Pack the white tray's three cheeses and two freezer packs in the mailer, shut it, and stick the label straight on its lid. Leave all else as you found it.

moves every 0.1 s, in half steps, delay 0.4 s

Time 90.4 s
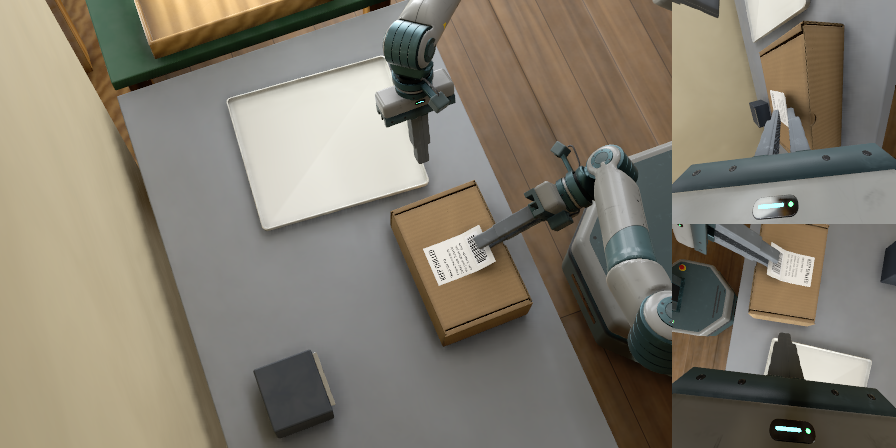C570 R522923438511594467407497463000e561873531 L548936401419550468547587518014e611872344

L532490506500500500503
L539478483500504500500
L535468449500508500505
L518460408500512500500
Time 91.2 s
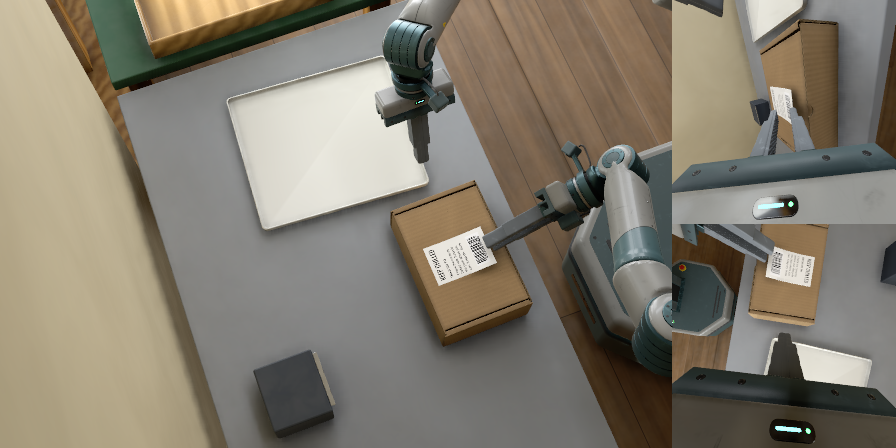C570 R522923438511594467407497463000e561873531 L554932395418550471547587516022e617869336

R552518381 L489452361500516500505e649502386
R557520368500502500500 L489452361500516500500e648508400
R559522366 L489452368502518500500e642510417
R559524366 L492456383501516502500e622510437
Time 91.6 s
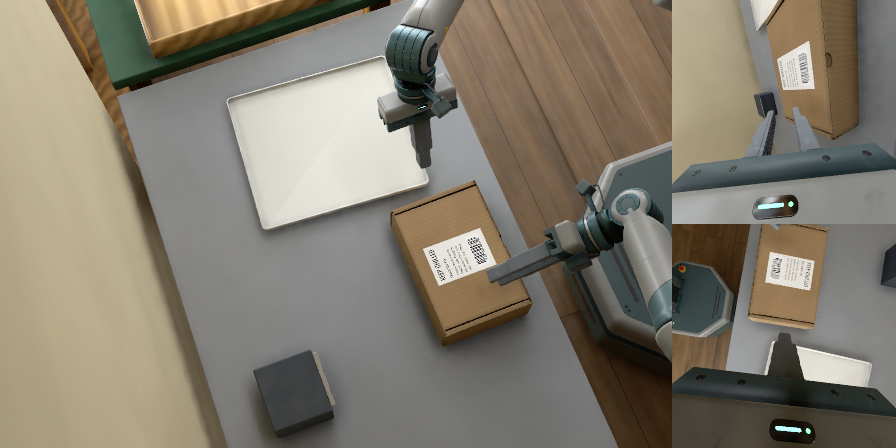C570 R525924432511594467407497463000e560873526 L552925377417550477549586513032e639866313

R556528372 L493462404501512502500
R543542399 L496476439500508502500
R528558435 L497486468500504500503
R513556470
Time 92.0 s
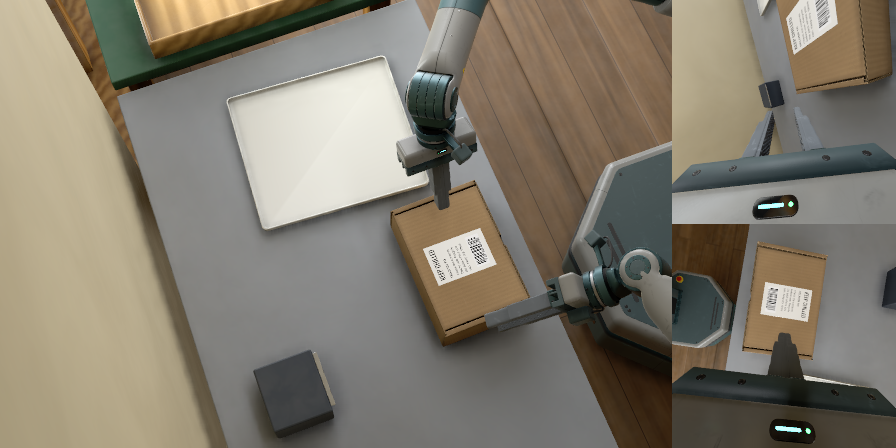C570 R535928409510594468407498463000e558872510 L550917352415550486550586508037e662866299

R506542491 L500496502
R504522501
hold
hold
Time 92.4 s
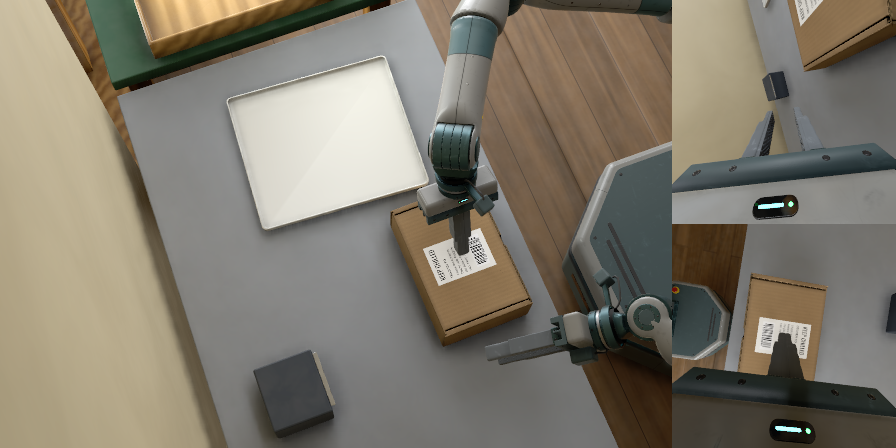C570 R541936395510594468407498463000e557876499 L549915344414550490550587506040e670867295

hold
hold
hold
hold
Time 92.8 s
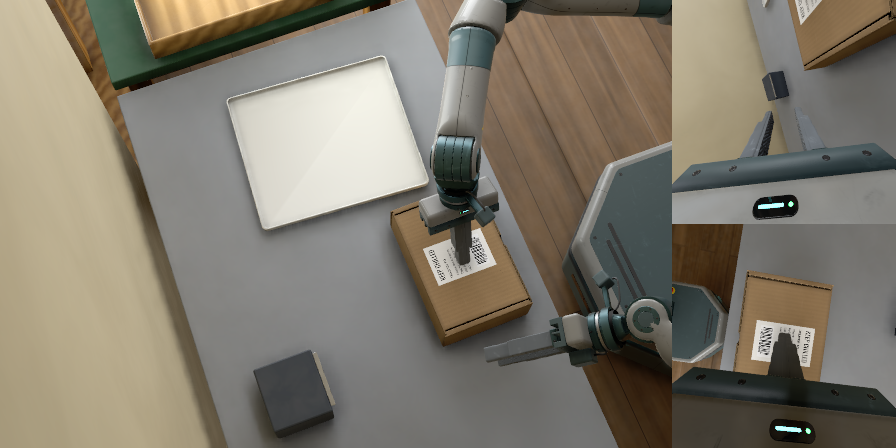C570 R541939395510594467407497464000e557878499 L549914344414550490550586506040e670867295

hold
hold
R499498504 L501498506
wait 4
R501500502
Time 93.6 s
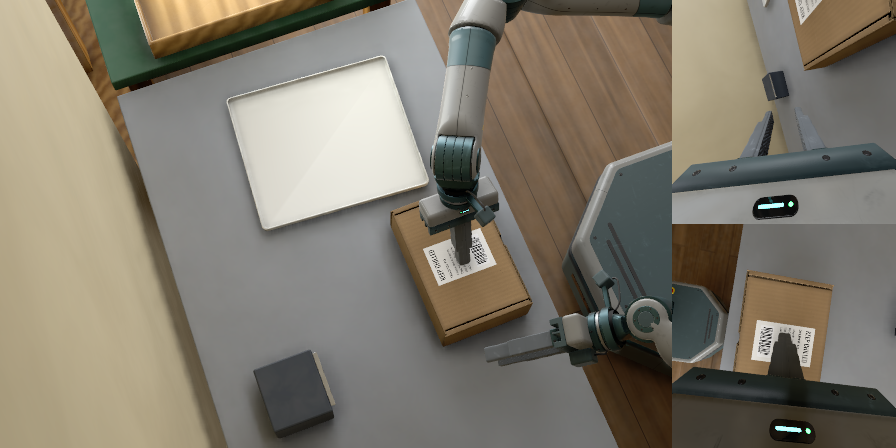C570 R541939395510594467407497464000e557878499 L549915344414550490550586506040e670867296

hold
R501502502500500500523
R501504502
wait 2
R501502502500500500523
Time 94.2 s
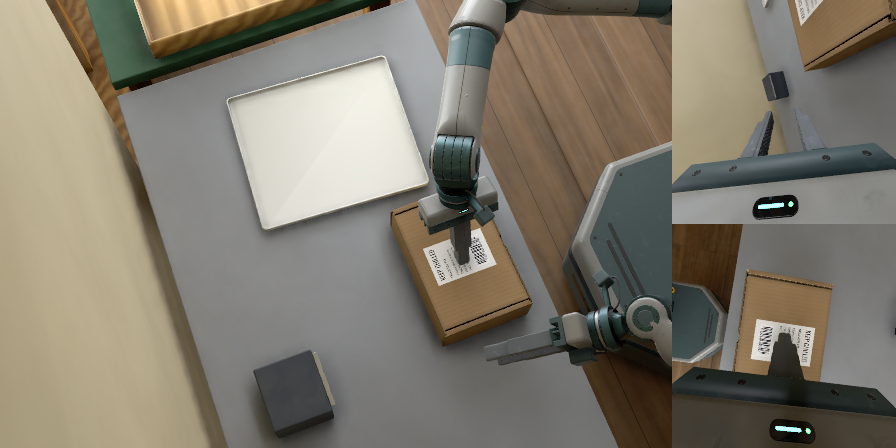C570 R541940395510594467407498464009e557878499 L549915344414550490550586506040e670867296

hold
R503504503
hold
R501506502500500500523
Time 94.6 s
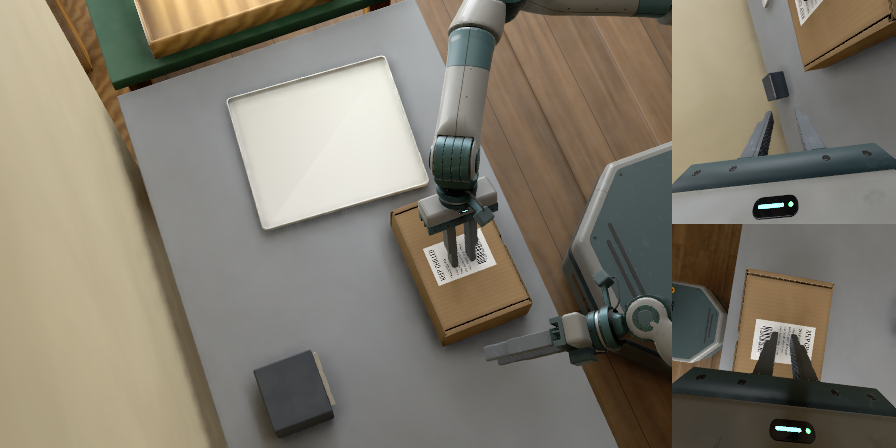C570 R540940395510594467407498464046e556878499 L549915344414550490550586506040e670867296

hold
hold
hold
R500504500500500500524
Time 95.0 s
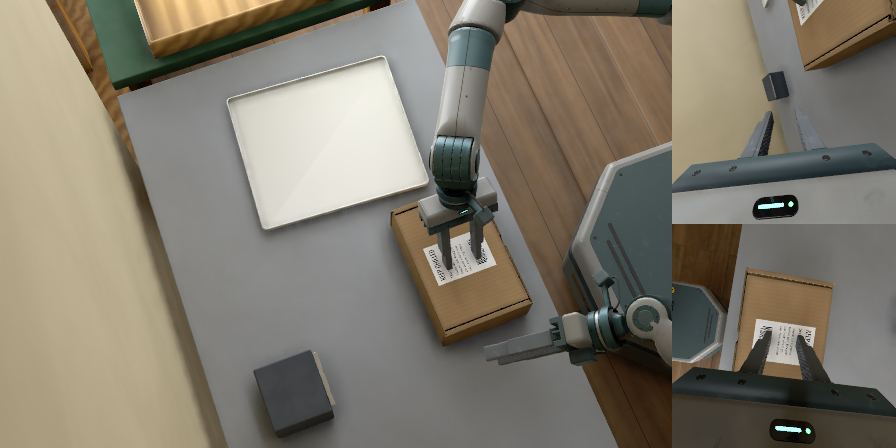C570 R541940395511594467407498463068e556878499 L549915344414550490550586506040e670867296

hold
R500506502
hold
R501504502
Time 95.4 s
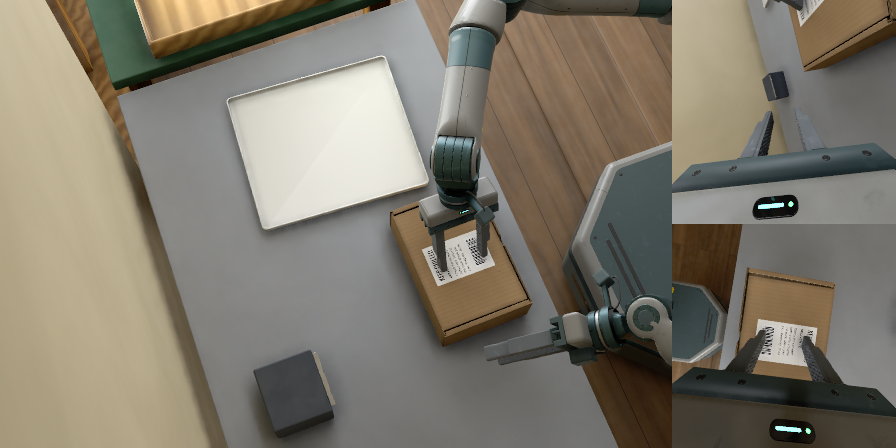C570 R541941395510594467407497464092e556878499 L549914344414550490550586506040e670867296

R501504502501500496500
hold
R502504500500500498500
R502506500499500504500
R502506500499500506500
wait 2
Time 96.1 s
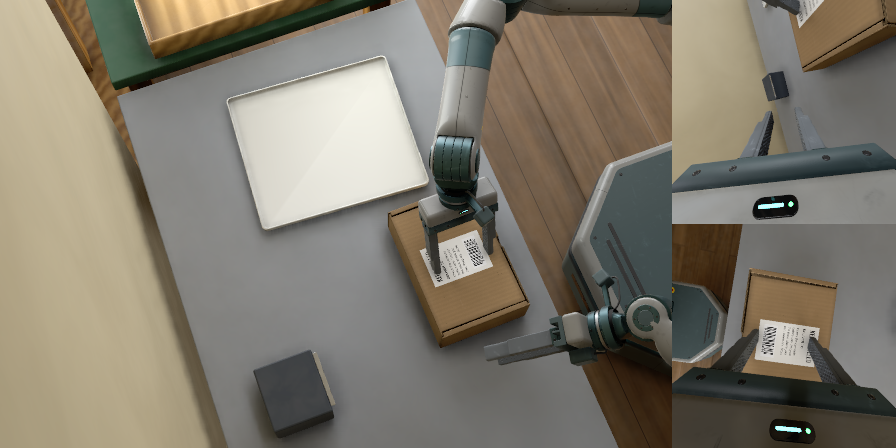C570 R541940395511594467407498464092e556879499 L549915344414550490550586506040e670867296

hold
R501476502
R499448506
R492418525
